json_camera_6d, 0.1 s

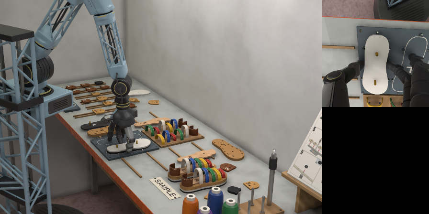R -158 164 2274, 2 92 38, -47 -33 82, 60, tips 0 -43 176, 30 98 175, 0 41 178, -30 98 175. Base. Camera 1020, 1 -93 -36
{"arm": {"position": [-0.158, 0.164, 2.274], "rotation": [-0.881, 0.196, -0.431, -0.473, -0.329, 0.817], "gripper": 0.060, "thumb": [0.000, -0.043, 0.176], "index": [0.030, 0.098, 0.175], "middle": [0.000, 0.041, 0.178], "ring": [-0.030, 0.098, 0.175]}, "base": [0.000, 0.000, 0.000]}

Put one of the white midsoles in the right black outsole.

{"arm": {"position": [-0.158, 0.161, 2.272], "rotation": [-0.881, 0.196, -0.431, -0.473, -0.329, 0.817], "gripper": 0.070, "thumb": [0.000, -0.049, 0.176], "index": [0.030, 0.107, 0.170], "middle": [0.000, 0.047, 0.178], "ring": [-0.030, 0.107, 0.170]}, "base": [0.000, 0.000, 0.000]}
